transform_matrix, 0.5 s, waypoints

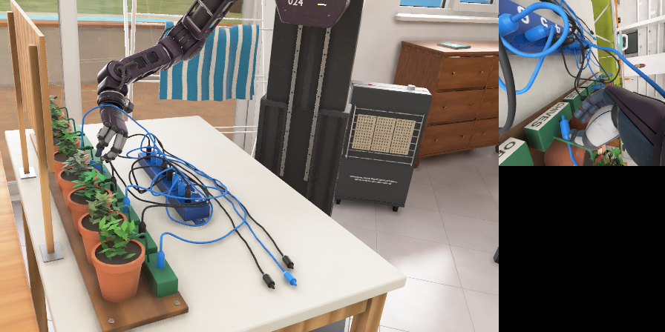R 386 -391 82, 49 -28 -82, 49 87 0, 18, tips 13 24 104, 19 54 105, 5 54 105, -8 34 55, -18 33 50. Base. Camera 1297 171 536, -89 -21 -40, -27 96 9
matrix: -0.716 0.494 0.493 0.386 0.405 0.869 -0.283 -0.391 -0.568 -0.003 -0.823 0.082; gripper: 0.018; thumb: 0.013 0.024 0.104; index: 0.019 0.054 0.105; middle: 0.005 0.054 0.105; ring: -0.008 0.034 0.055; little: -0.018 0.033 0.050
base: 0.000 0.000 0.000

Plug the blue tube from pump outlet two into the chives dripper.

matrix: -0.676 0.694 0.249 0.387 0.652 0.720 -0.238 -0.391 -0.344 0.001 -0.939 0.083; middle: 0.005 0.055 0.105; little: -0.017 0.033 0.050
